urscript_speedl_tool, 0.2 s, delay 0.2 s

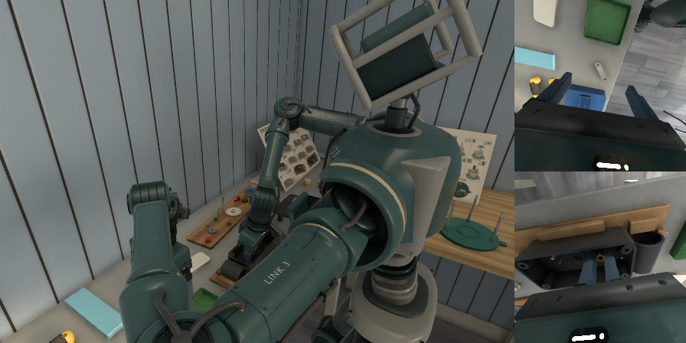R -20 604 688, -19 98 10, -46 0 -89, 15. L -174 465 426, 1 100 0, 85 0 -53, 99. Base. Camera 1494, 0 43 90, 100 -1 0

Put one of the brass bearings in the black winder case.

speedl(in_tool([-0.005, -0.004, -0.005, 0.00, 0.00, 0.00]), a=5) # right
rq_move(255) # right
speedl(in_tool([0.000, 0.000, 0.000, 0.00, 0.00, 0.00]), a=5) # left
rq_move(26) # left
set_base([0.000, 0.000, 0.00])
